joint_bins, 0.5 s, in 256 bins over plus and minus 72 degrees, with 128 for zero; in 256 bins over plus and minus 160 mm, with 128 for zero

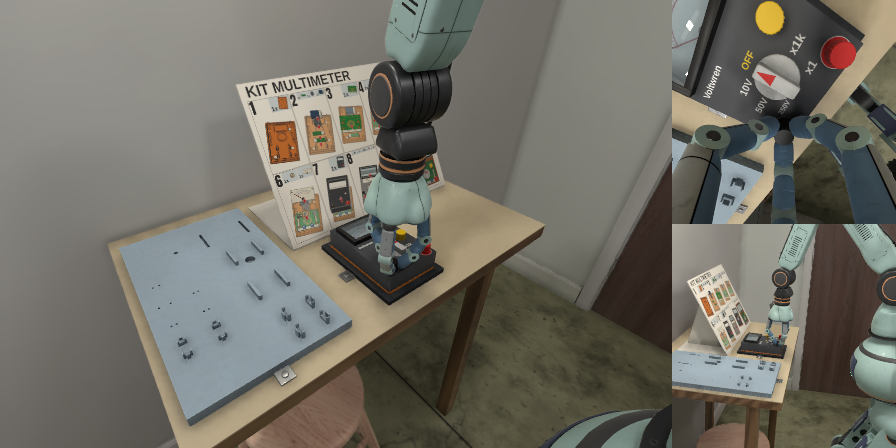R joints 4 27 127 2 19 167, 367 -28 45, 0 0 -100, -99 -13 0, 11, tips 0 -13 146, 11 7 146, -12 7 146. Torso joints 290. Camera 33 255 399, 73 -40 -55, -49 -87 -1

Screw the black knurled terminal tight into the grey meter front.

128 128 128 127 128 70 34 128 120 130 137 132 131 118 134 132 128
